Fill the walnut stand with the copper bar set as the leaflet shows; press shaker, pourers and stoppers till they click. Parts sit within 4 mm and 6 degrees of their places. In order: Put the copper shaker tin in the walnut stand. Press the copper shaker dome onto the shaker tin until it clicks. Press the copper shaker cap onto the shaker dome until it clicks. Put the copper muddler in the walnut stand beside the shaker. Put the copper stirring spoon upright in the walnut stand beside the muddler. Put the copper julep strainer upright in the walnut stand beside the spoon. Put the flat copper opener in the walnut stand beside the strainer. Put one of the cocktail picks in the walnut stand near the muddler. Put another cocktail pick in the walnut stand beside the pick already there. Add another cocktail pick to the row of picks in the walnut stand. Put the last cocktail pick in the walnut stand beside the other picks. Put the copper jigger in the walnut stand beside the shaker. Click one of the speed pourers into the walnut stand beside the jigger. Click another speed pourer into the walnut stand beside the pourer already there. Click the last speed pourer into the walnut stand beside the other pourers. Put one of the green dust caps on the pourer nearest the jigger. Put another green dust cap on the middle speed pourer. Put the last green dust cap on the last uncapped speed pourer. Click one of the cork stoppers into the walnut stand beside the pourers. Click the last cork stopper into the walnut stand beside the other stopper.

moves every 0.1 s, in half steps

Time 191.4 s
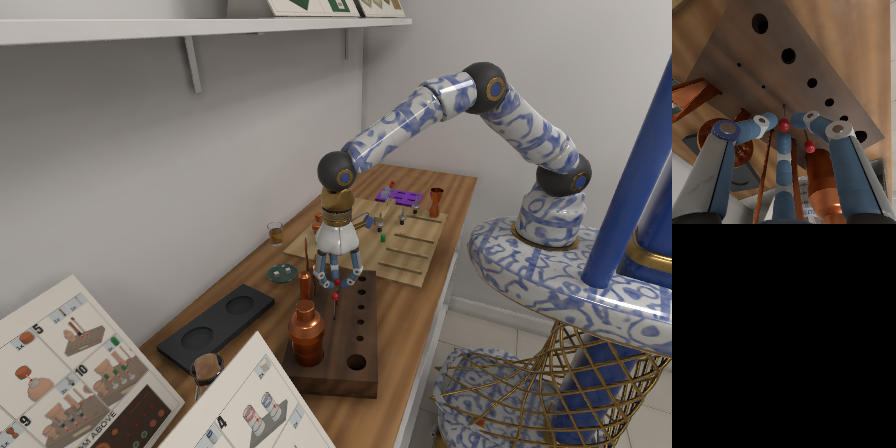C530 R498624404499600499517500402020t500482647i516509647m485509646e568529432

R503470504
R512446513500504500500
R522428527500510500500
R539428547498518500500
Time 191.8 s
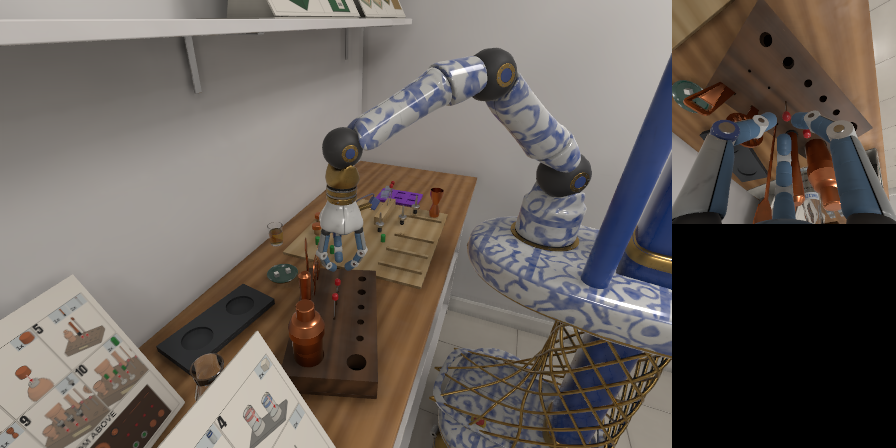C530 R501612407499600499513499401021t500482647i516509647m484509646e573523434

R551438566498526498500
R557450579499530496500
R560458585499532496500
R559466591500534498500
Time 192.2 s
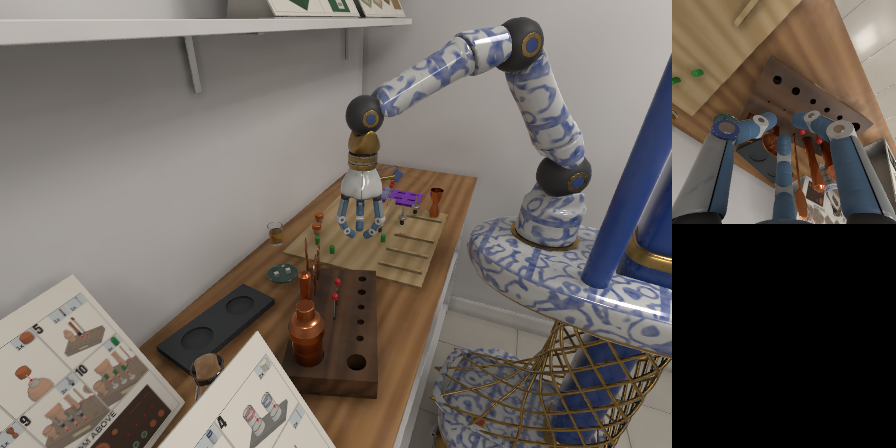C530 R513602424499600498491498400021t500482647i516509647m484509646e586511442

R559472595500534498500
R555476595499534496500
R554478598499536496500
R552482600500536498500
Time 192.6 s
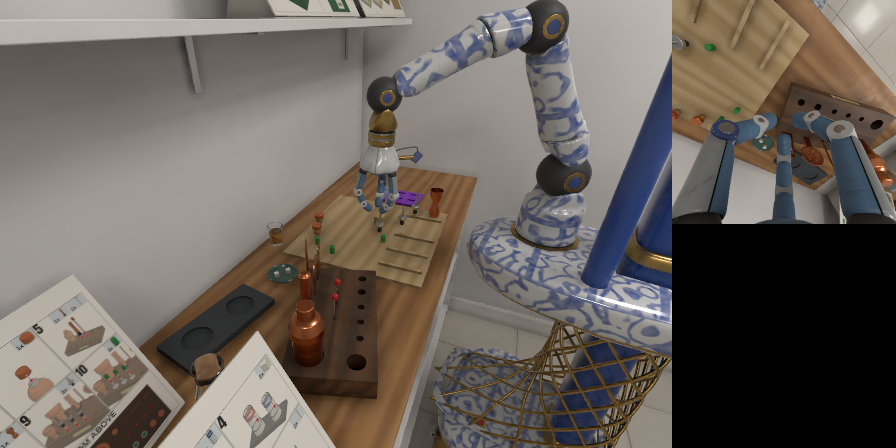C530 R524597444499600498466497406021t500482647i516509647m484509646e599503448

R548486602498536498500
R544488603498536498500
R542490603500536498500
R539492606500536498500
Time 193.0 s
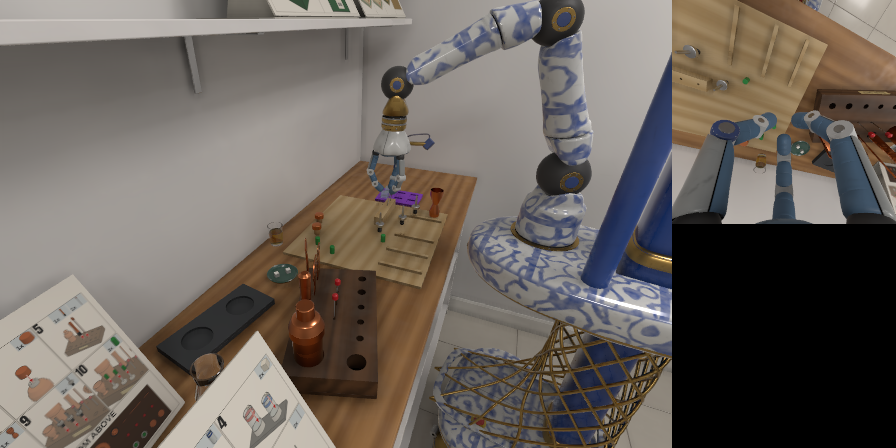C530 R533594465498600496443496418021t500482647i516509647m484509646e607500452

R537494606500536498500
R533498607500536498500
R531500607500536498500
R527502609500534500500
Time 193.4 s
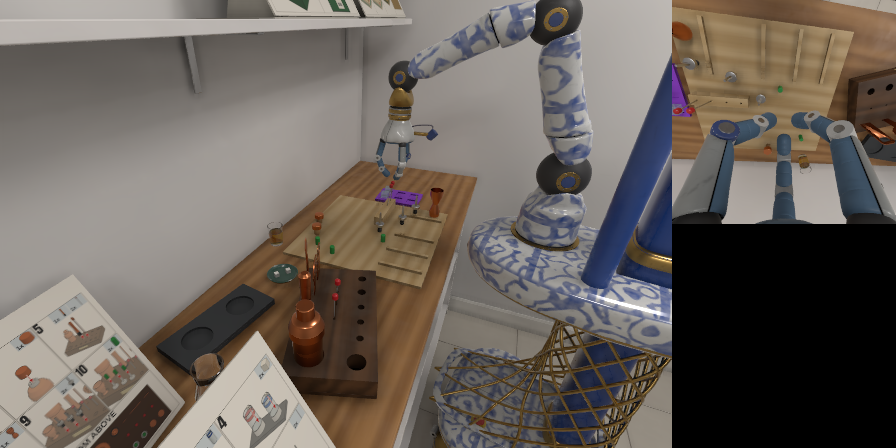C530 R540594488498600495423496436021t500482647i516509647m484509646e609500457

R523504610500534500500
R519510608498536500500e474514528
R517514609500536500500e466518531
R513518609500534500500
